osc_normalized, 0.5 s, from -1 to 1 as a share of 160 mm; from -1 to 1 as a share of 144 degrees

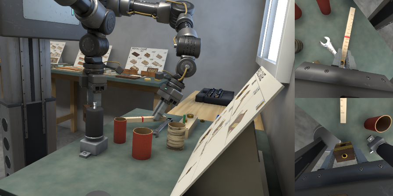R 361 8 84, 0 0 -100, 94 -33 0, 55. L 481 199 47, -27 -41 -87, -84 55 0, 15. Camera 967 -461 306, -61 76 -23, 77 64 6

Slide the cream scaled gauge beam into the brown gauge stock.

[0.067, 0.144, -0.122, 0.000, -0.001, -0.078, 0.17, 0.000, 0.000, 0.000, 0.000, 0.000, 0.000, 1.00]
